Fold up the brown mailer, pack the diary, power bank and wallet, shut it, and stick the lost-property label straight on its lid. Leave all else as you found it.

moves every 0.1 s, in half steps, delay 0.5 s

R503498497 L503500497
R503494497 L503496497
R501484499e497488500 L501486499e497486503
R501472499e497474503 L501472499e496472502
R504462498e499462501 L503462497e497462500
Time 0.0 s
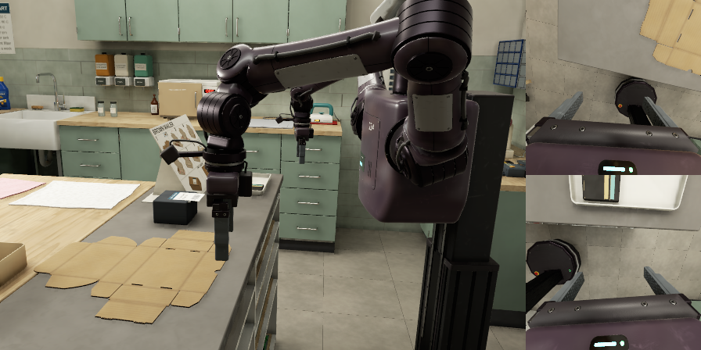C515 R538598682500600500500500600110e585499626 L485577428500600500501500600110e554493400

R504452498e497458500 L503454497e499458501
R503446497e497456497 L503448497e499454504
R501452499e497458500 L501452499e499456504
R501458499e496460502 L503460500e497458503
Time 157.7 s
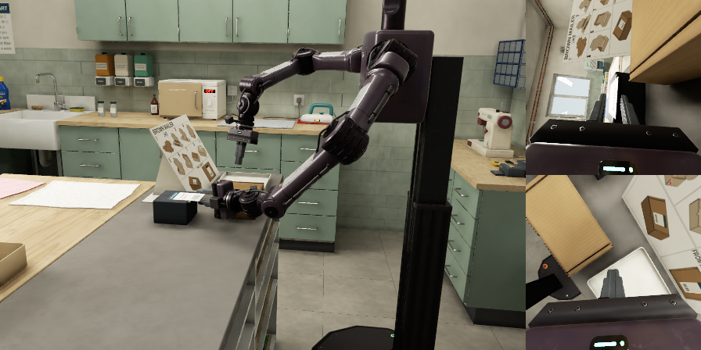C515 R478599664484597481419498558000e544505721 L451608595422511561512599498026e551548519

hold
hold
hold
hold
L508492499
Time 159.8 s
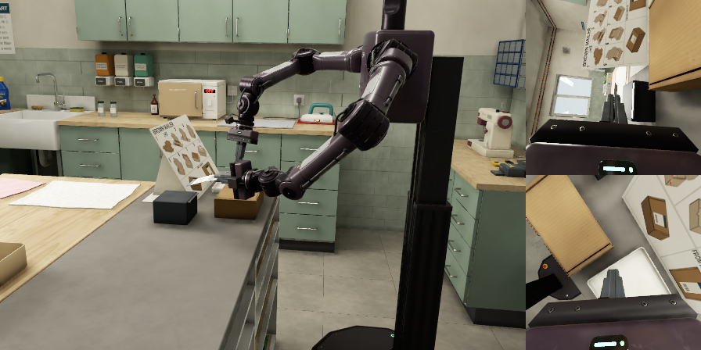C515 R478599664484597481419498558000e544505721 L465592593422511561512599498000e558537506

L561508570498498496500e491526522
L561510570498498496500
R501500496 L561512570500500494500
R499500467506490500500 L559512569501498496500
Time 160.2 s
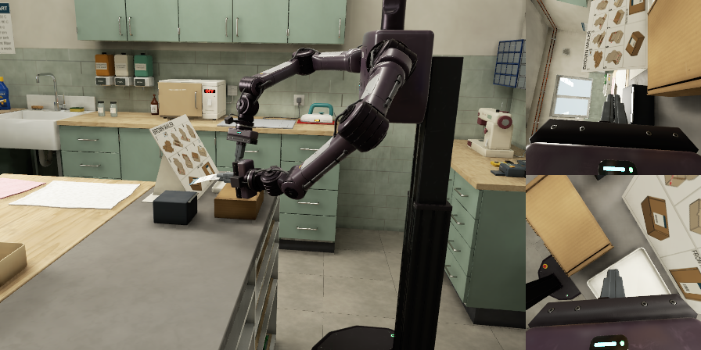C515 R478599664484597481419498558000e544505721 L472592601422511561513599498000e559539507

R495500439511478496500 L556520563501498496500
R494500425514474496500e449492415 L545542545500500497500
R494500422514474496500e456490408 L529560528499500499500
R494500425512476495500e462494405 L515546513
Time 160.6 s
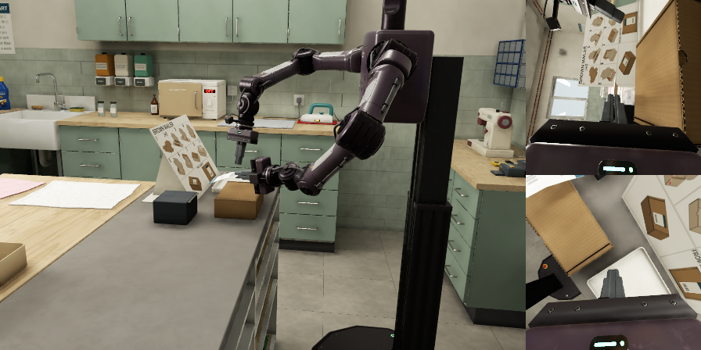C515 R478599664484597481419498558000e544505721 L483594615422514560516599498000e558545511

R493500427512476495500 L507526504
R494502428512474495500 L503516500
R496508432511474494500 L501514501
R500530449509474492500
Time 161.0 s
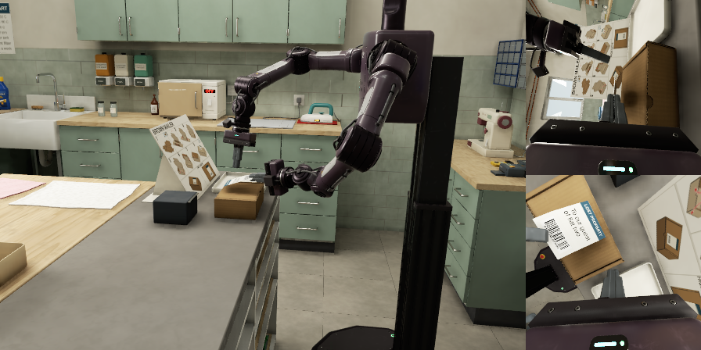C515 R476599646491599489408496540000e535504704 L493604626421516560519598498000e560555520

R504546469509476492500
R505540486505486497500
R503526497
R503520505
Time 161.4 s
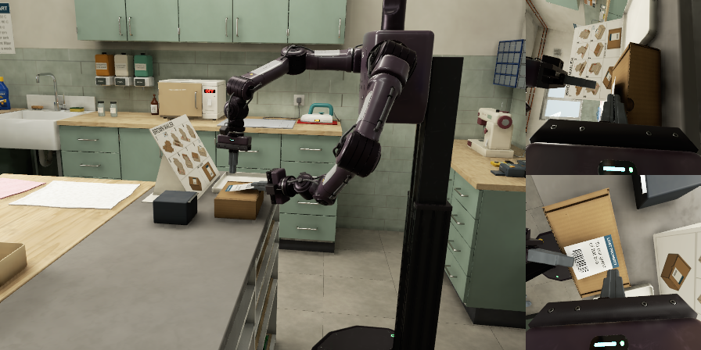C515 R475601633496600496403498524000e529504682 L493608626421516560519598498000e560557522

R504518504
R503510503
hold
hold
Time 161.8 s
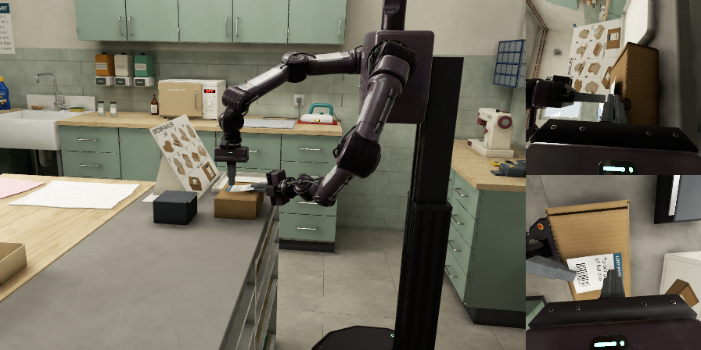C515 R475610628500600500401500512000e530510669 L493608626421516560519598498000e560558522

R504500501
L501498501500500500514
L501494501
L501490501
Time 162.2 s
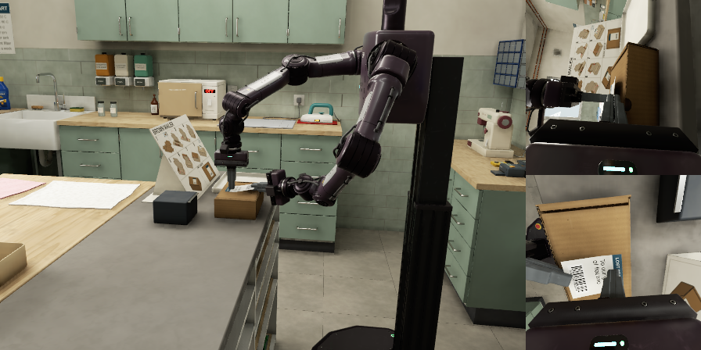C515 R475612628500600500401500512000e530512668 L493608626421516560519598498000e560557522

L503492500
L508496499
L527496494
L549494487e510492485
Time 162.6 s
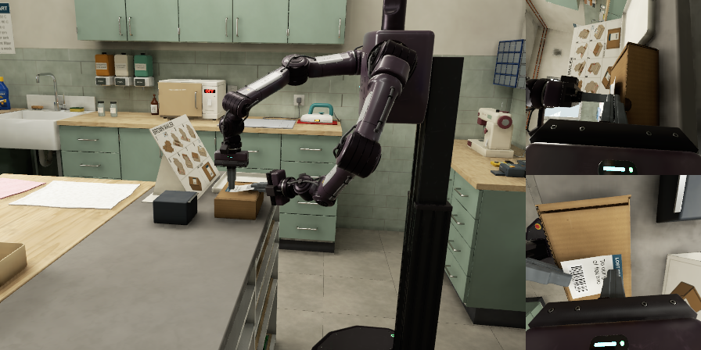C515 R475612628500600500401500512000e530512668 L493608626421516560519598498000e560557522

L557494484
R504498501 L551494478
R507484501 L529490449
R516472500 L508486416
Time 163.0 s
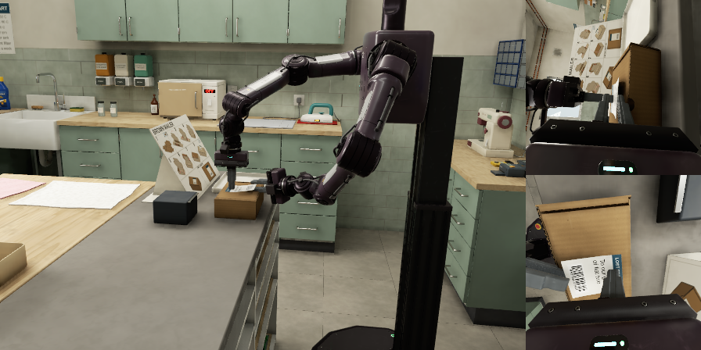C515 R475612628500600500401500512000e530512668 L496607624421517560519598498014e561557521

R534476498 L491484404
R549490496 L483484405
R538504499 L475480408
R519516503 L468478410
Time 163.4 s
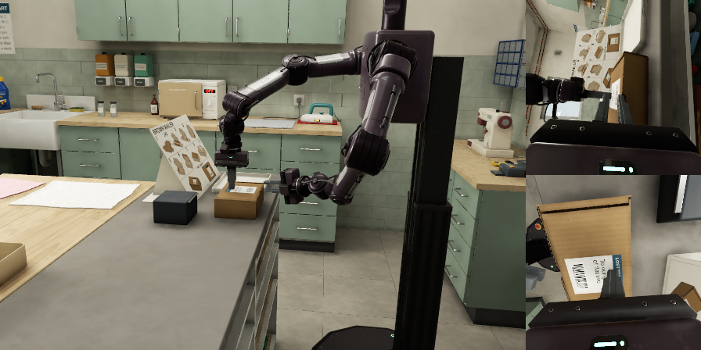C515 R475610628500600500401500512000e530511669 L505605615421517559519598498014e565553514

R507520504 L465480410
R503518503 L463480409
R501510501 L463478409
R504500501 L468480416
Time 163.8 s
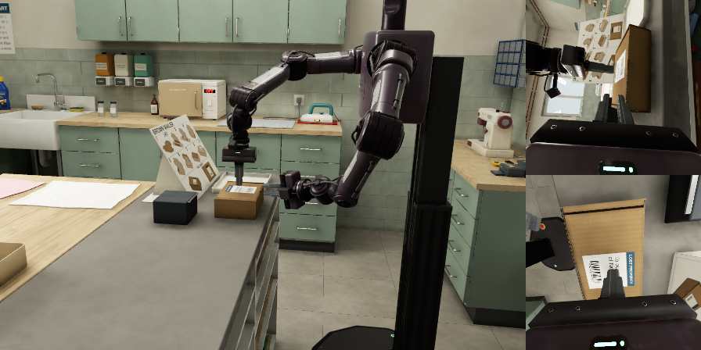C515 R483609627500600500401500512000e529508676 L501602596421517560519598498014e568539502

R509484502e497488500 L483488450
R514470502e498478509
R533474499e498484517
R549488496e500490518 L502496504
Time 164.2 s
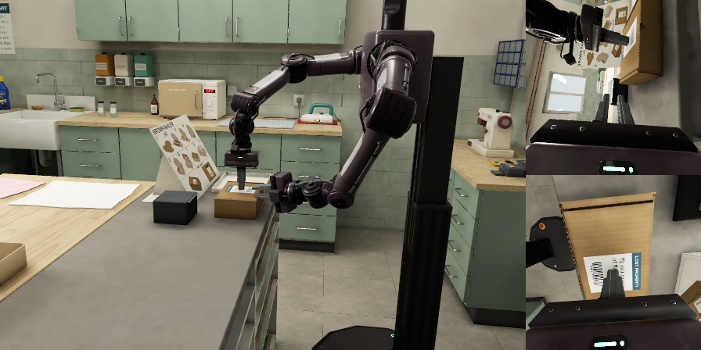C515 R483612627500600500401500512000e530510676 L493598575422516560519598498014e571525496

R540506498e501500508
R518516500e500512497
R507522501
R503522500
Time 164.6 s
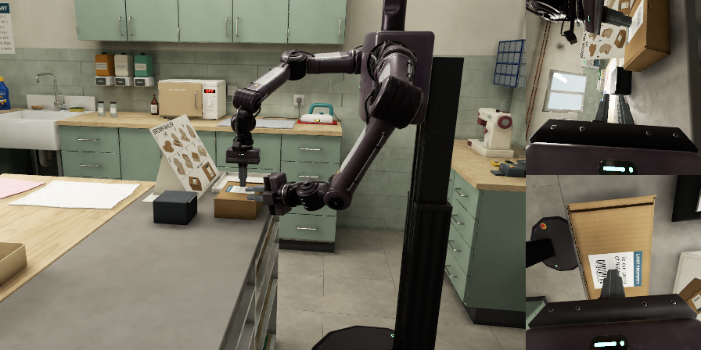C515 R488608626500600500401500512000e529507679 L490596569422516560519598498014e572522495

R501512501500498500500
R503496503500498500510
R503460503
R503426508500500500520
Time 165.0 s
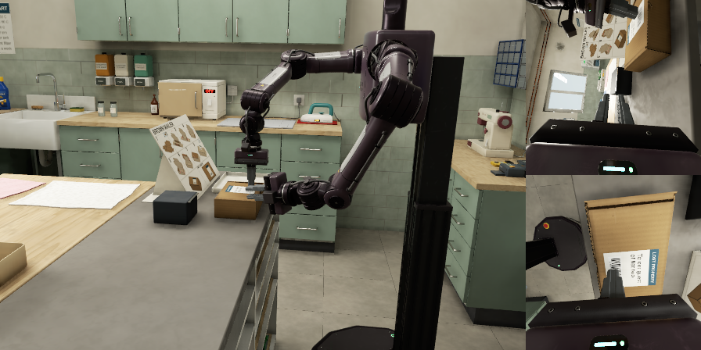C515 R492611626500600500401500512000e530508681 L490596569421516560519598498014e572522495

R505424534
R506440559500500500520
R506462580 L503498503
R507482589500500500510e518480570
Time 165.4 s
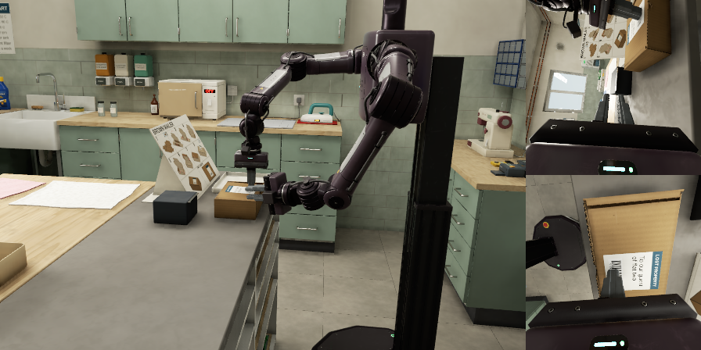C515 R492609626500600500401500511000e529507681 L490596569421516560519598498014e572522495

R507490592e522482565 Le493500502
R507488592500500500510e525488565
R507488592e528490562
R509490593500500500509e530488556
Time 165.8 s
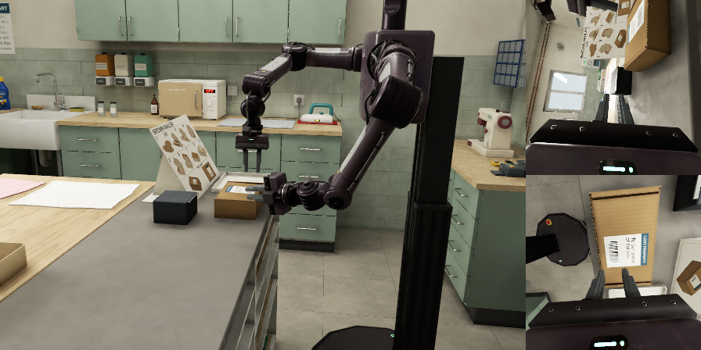C515 R492596637500600500401500512030e531499694 L490596568421516560519598498014e572522495

R508490590
R508490585
R506494553
hold
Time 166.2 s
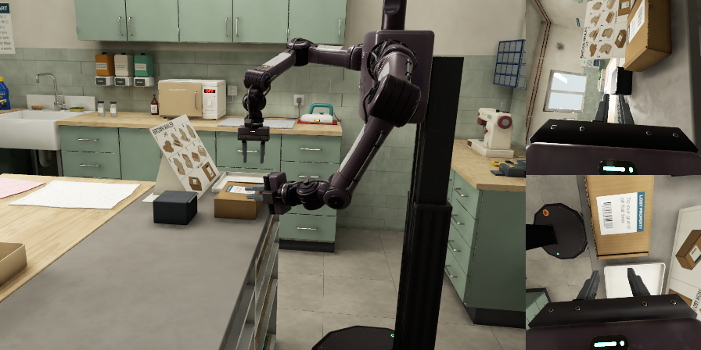C515 R493594658499600500401499512050e537495710 L490596569421516560519598498014e571522495

hold
hold
hold
hold
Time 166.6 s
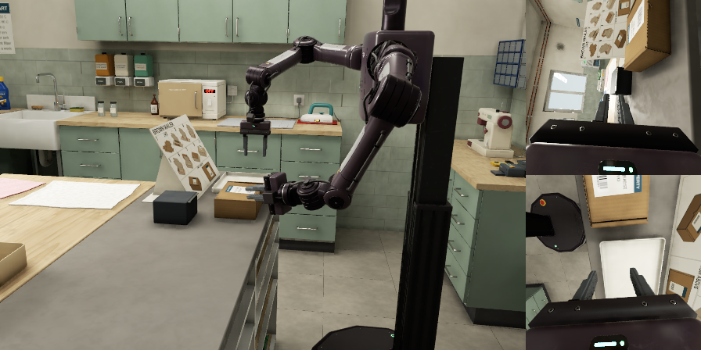C515 R494592674499600500401499512059e544494721 L490596569421516560519598498014e571522495

R503500505
L503498503
hold
hold
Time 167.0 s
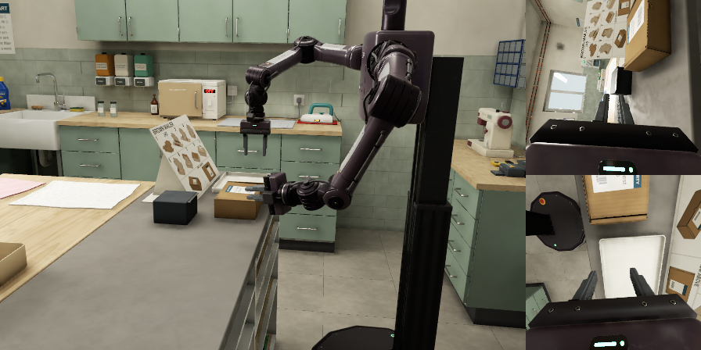C515 R494592674499600500401499512059e544494721 L490596568421516560519598498014e571522495

R501498501
L503498503
hold
hold
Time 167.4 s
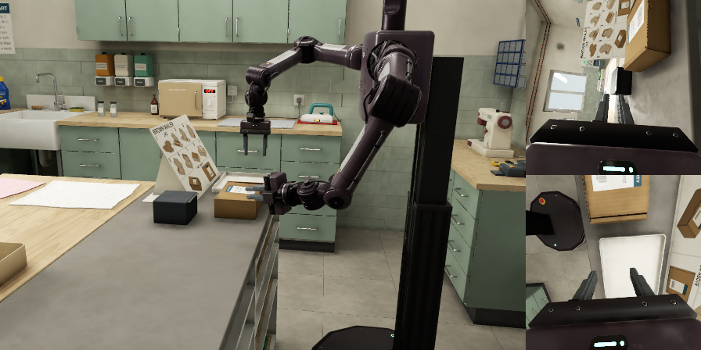C515 R494592675499600500401499512059e544494721 L490596569421516560519598498014e571522495

hold
hold
hold
hold
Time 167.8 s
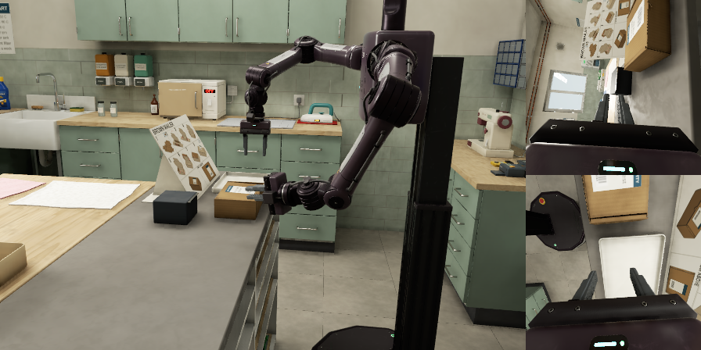C515 R494592675499600500401499512059e544494721 L490596569421516560519598498014e571522495

hold
hold
hold
hold
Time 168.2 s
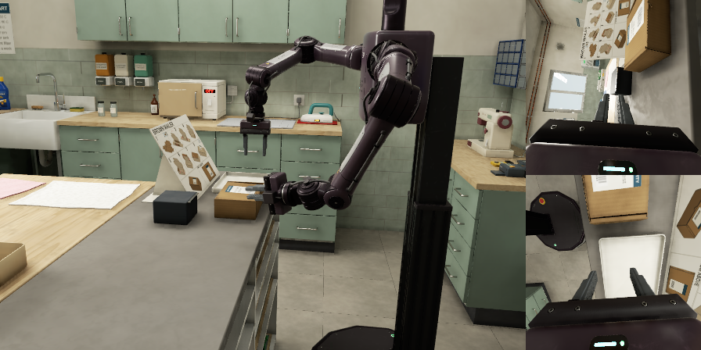C515 R494592675499600500401499512059e544494721 L490596569421516560519598498014e571522495

done
